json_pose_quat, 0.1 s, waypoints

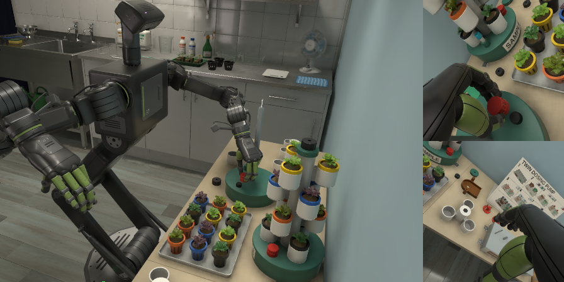R 203 -581 315, 0 -2 -100, 100 -1 0, 96, tips 15 -12 123, 21 106 124, 4 106 125, -13 107 122, -28 104 102. L 481 -35 116, 0 0 -100, -75 66 0, 23, tips 15 -27 124, 24 -65 125, 6 -65 125, -10 -43 56, -22 -42 51. Base. Camera 649 -1027 734, -26 86 -44, 95 32 6
{"right": {"position": [0.203, -0.581, 0.315], "rotation": [0.006, 0.710, 0.704, -0.006], "gripper": 0.096, "thumb": [0.015, -0.012, 0.123], "index": [0.021, 0.106, 0.124], "middle": [0.004, 0.106, 0.125], "ring": [-0.013, 0.107, 0.122], "little": [-0.028, 0.104, 0.102]}, "left": {"position": [0.481, -0.035, 0.116], "rotation": [0.001, -0.410, 0.912, -0.001], "gripper": 0.023, "thumb": [0.015, -0.027, 0.124], "index": [0.024, -0.065, 0.125], "middle": [0.006, -0.065, 0.125], "ring": [-0.010, -0.043, 0.056], "little": [-0.022, -0.042, 0.051]}, "base": [0.000, 0.000, 0.000]}

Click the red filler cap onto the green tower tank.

{"right": {"position": [0.202, -0.582, 0.315], "rotation": [0.007, 0.711, 0.704, -0.006]}, "left": {"position": [0.470, -0.034, 0.106], "gripper": 0.008, "thumb": [0.018, -0.058, 0.112], "index": [0.022, -0.050, 0.120], "middle": [0.005, -0.048, 0.117], "ring": [-0.010, -0.044, 0.055]}}
